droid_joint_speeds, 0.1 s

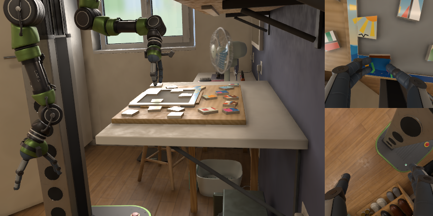R joints -8 -30 41 -25 -49 -19, -105 -266 677, -8 11 -99, 67 74 3, 126, tips 0 -75 146, 12 74 147, -12 74 147. L joints -18 -21 108 36 -82 97, 301 91 944, 1 7 -100, -15 -99 -7, 33, tips 0 24 145, 12 -25 147, -12 -25 147. Torso joints 845. Base. Camera 422 -1253 1166, -7 97 -25, 100 6 -5

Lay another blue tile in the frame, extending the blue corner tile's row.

[0.00, 0.00, 0.00, 0.00, 0.00, 0.00, 0.00, 0.000, 0.000, 0.000, 0.000, 0.000, 0.000, 0.000, 0.000, 0.000, -0.41, 0.03, -0.13, -0.04, 0.32, 0.28, 0.86, 0.000, 0.000, 0.000, 0.000, 0.000, 0.000, 0.000, 0.000, 0.000, 0.000, 0.000, 0.000, 0.00]
